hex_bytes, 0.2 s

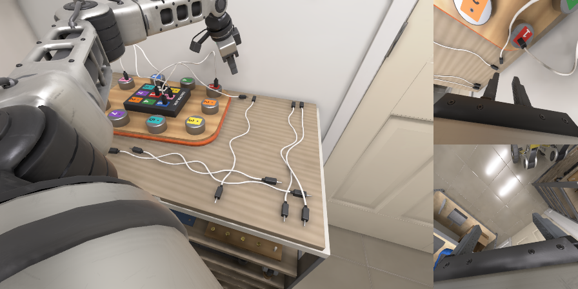R 479 133 -169, 0 100 0, -66 0 75, 110. L 52 266 655, 31 89 33, -23 -27 94, 29. Base. Head 49 44. Camera 425, 0 69 73, 100 0 0

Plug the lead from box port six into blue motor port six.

8008008008008008000007D97BCA1E8A082551BBCE800800800800800
